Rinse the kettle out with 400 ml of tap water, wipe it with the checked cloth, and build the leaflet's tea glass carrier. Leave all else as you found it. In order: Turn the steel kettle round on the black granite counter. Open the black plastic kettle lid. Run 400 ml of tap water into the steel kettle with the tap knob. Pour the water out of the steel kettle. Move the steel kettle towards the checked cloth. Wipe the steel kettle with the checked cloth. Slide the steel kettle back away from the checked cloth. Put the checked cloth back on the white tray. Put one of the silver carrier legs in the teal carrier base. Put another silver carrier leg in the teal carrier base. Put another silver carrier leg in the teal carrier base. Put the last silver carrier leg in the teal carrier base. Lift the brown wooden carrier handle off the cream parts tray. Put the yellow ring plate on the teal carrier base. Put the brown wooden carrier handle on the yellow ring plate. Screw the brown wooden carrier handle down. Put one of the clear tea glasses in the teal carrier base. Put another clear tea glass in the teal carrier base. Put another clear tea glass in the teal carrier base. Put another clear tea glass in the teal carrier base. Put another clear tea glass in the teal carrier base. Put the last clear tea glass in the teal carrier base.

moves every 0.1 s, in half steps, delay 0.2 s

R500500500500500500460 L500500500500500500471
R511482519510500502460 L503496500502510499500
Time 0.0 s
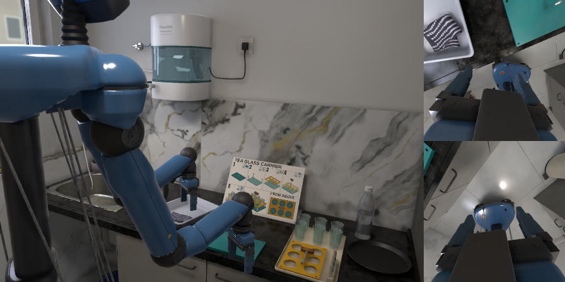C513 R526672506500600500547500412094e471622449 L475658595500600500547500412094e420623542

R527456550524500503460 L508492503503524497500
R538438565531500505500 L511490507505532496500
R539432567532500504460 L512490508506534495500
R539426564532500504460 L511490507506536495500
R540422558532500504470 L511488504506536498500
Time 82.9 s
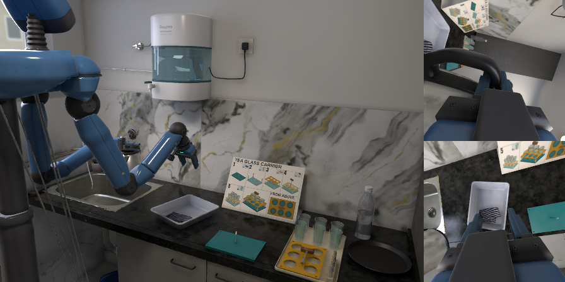C513 R475627635518587547587508452060e415620561 L405617669599499489500400504023e307628607

R476584534479506515500 L478590514
R471586528478508514500 L478588514
R467586523478508511500 L479586515
R463586518477506510500 L479584518
R461584513475504508500 L476578518
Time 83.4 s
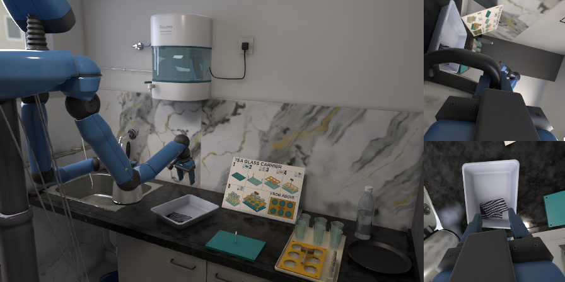C513 R469650643508595529583510445060e415618567 L400640673599499489500400504023e308628608

R457582508475504508500 L477570517
R452580502474504507500 L485550510
R454574495475504505500 L494530502496498501500
R471544494484502503500 L500522497
L500518497
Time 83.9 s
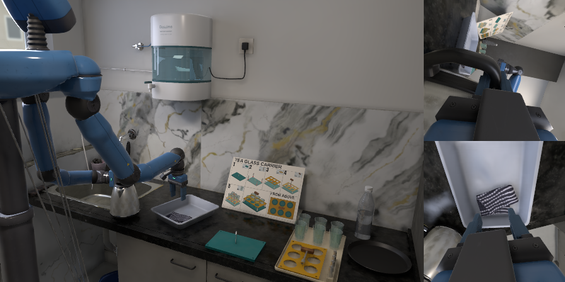C513 R457674646501600504580502439060e414615575 L395659677599499489500400504023e310628615

R499498498 L500510497
hold
hold
hold
hold
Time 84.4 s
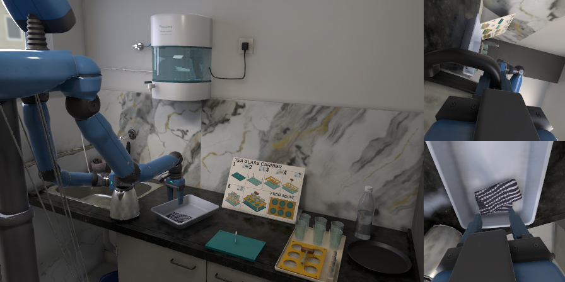C513 R455677646500600500579500439060e413614578 L395663677599500489500400505023e311628616

hold
R500500497
hold
hold
R500498500 L500498500
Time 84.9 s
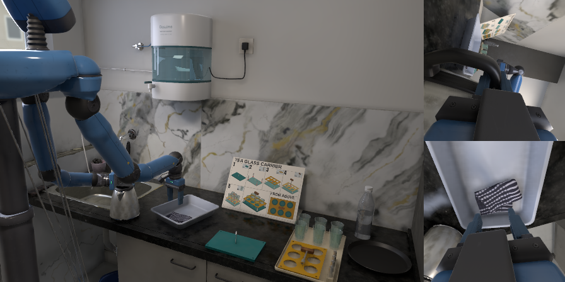C513 R455677645500600500579500439060e413614578 L395663677599500489500400505023e311628616

hold
L500500500502500499517
L499498498
L500496500500500500500
hold
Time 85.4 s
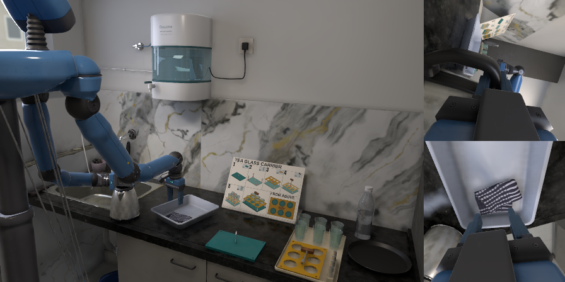C513 R455677645500600500579500439060e413614578 L395663677599500489500400504023e311628616

hold
L499500498
hold
hold
hold
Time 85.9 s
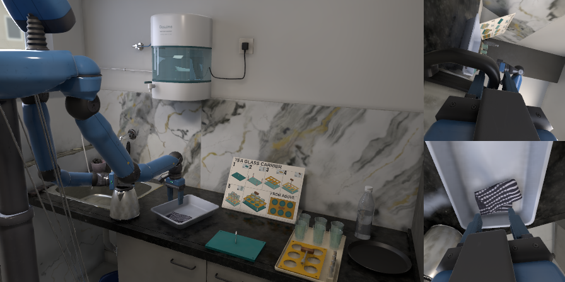C513 R455677645500600500579500439060e413614578 L395662677599500489500400505040e311628616

L504504502505500515516
L507508505508502530500
L507508505510502536500
L504510505510500536500
L501510504507500536500
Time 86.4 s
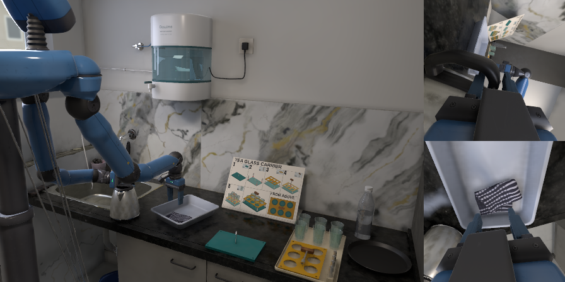C513 R455677645500600500579500439060e413614578 L397664678598519489519402499040e310628614

L498508504504500536500
L497508503504502536500
L497508503504502536500
L497506503503500537500
L496508501504500539500
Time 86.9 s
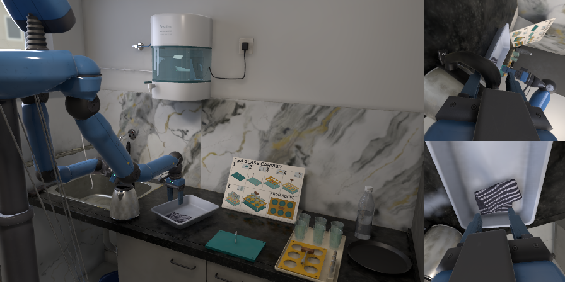C513 R455677645500600500579500439060e413614578 L396666679587548490548412494056e310628613

L494506500506500537500
L493506501504500536500
L493506501504500536500
L493506501503500537500
L493504501503500537500
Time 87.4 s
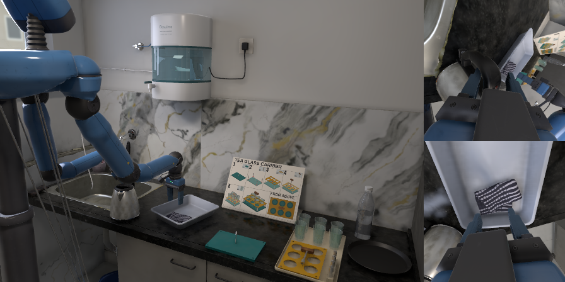C513 R455677645500600500579500439060e413614578 L395668679564576493576435491056e313628616

L491504502504500536500
L491504502504500536500
L491504502503500537500
L491504505504502539500
L492506509506502537500
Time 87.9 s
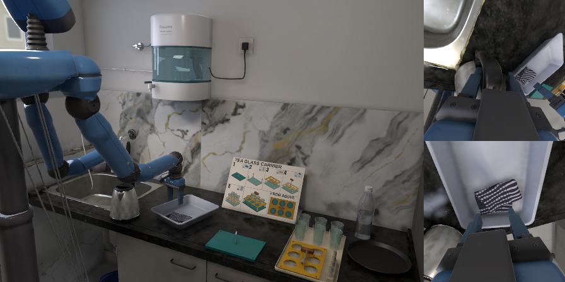C513 R455677645500600500579500439060e413614578 L393670680534594496593466490056e319626622

L493506514504500536500
L493506516503500534500
L495502510503500521500
hold
hold
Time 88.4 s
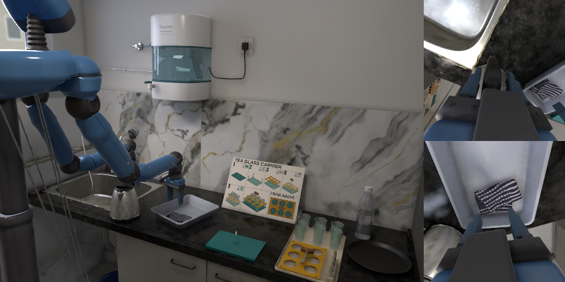C513 R455677645500600500579500439060e413614578 L391671683501600500599499488056e331623629

hold
hold
hold
hold
hold
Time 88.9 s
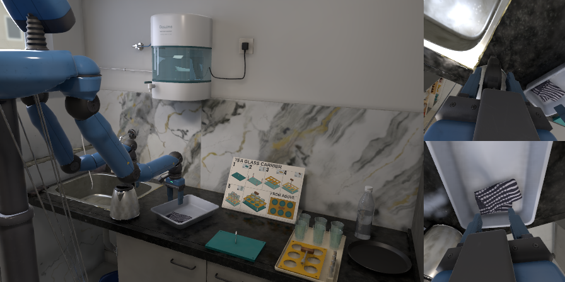C513 R455677645500600500579500439060e413614578 L390671683500600500599500488056e331622629

R500532500 L496504493
R499562498 L491508484
R499566498 L492510481
R500556500 L496508483500500500460
R500552500 L497504490500500500460
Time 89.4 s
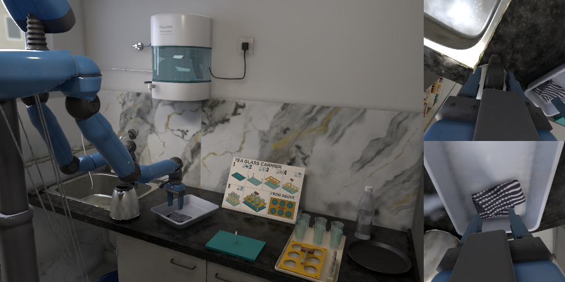C513 R455686645500600499579500439060e414613578 L389673681500600500599500488056e330623628

R500546500 L499500496500500500460
R500526500 L500500500500500500460
R500508500 L500500500500500500490
L500500500500500500490
L500500500500500500490
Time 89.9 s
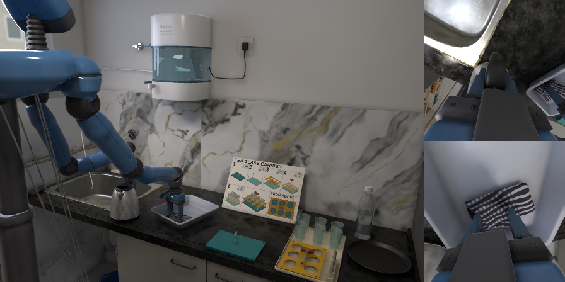C513 R455697645500600499579500439060e416610582 L389673679500600500599500488039e329624626

hold
hold
hold
hold
R500504500
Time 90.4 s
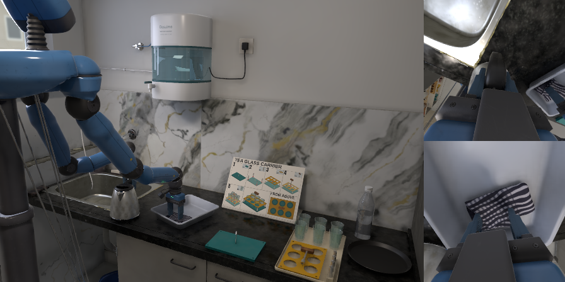C513 R455697645500600500579500439060e416610582 L389673679500600501599500488039e329624626

R500508500
R500508500
R500508500
R500510500
R500510500
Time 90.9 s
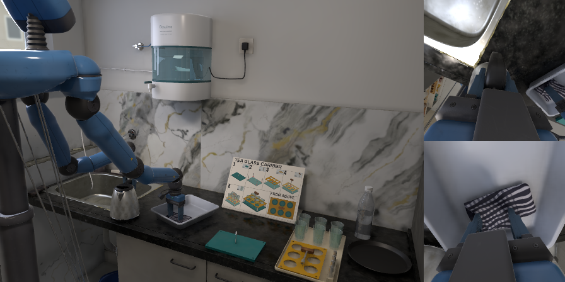C513 R455699645500600500579500439060e416610583 L389673679500600501599500488039e329624626

R499512498
R500498500
R500498497
hold
hold
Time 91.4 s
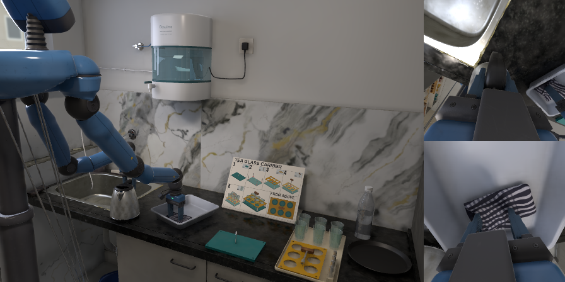C513 R455699646500600500579500439060e417609583 L389673679500600500599500489039e329624626

hold
hold
R499502498500500500490
R499502498500502500490
R499502498500502500490
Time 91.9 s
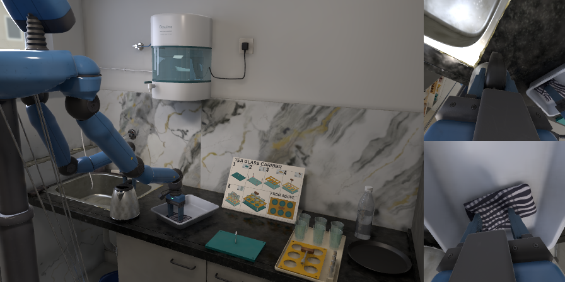C513 R455699645500600500579500439060e417609583 L389673679500600500599500489039e329624626

R500502500500502500490
R500502500500502500490
R500502500500500500490
R499502498500500500490
R499502498500502500490
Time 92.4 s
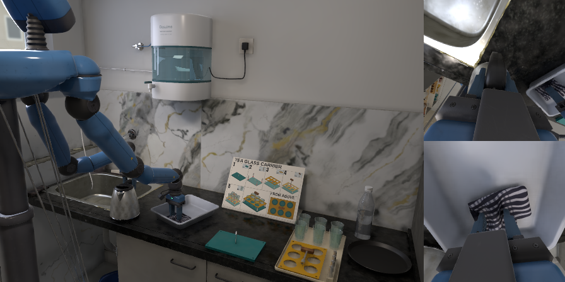C513 R455699646500600500578500438038e417609583 L389673679500600501599500489039e329624626

R500502497500502500490
R500502497500502500490
R499502498498502501490
R500502500498500501491
R500502500500500500493
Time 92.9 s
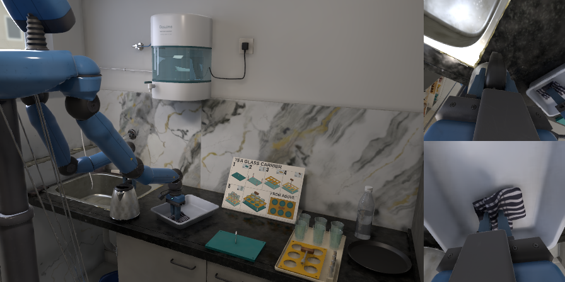C513 R455699645500600500577500437014e416610582 L389673679500600501599500488039e329624626

R499502498500502500494
R499502498500502500495
R500502500500502500495
R499502498500502500495
R499502498
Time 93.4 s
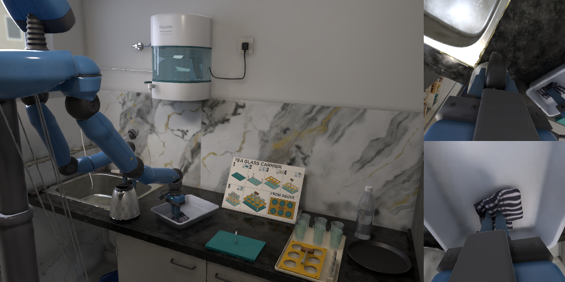C513 R455699645500600500577500436011e417609583 L389673679500600501599500488039e329624626

hold
hold
hold
hold
R500470500 L511500498500514500500
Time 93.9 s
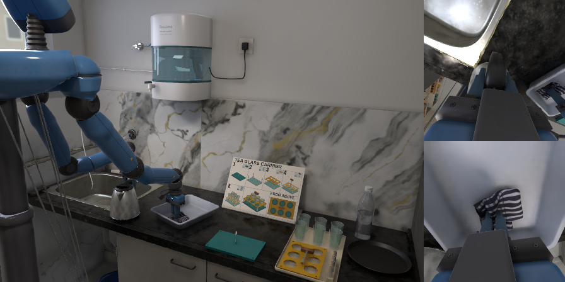C513 R455699645500600500576500435010e417609582 L389673679500600501599500489039e329624626

R500434500 L523500496500530500500
R499422498 L528500492500534500500
R496420498 L526500491500534500500
R483414502498498501500 L525500489500534500500
R467414502501494502500 L524500488500534500500
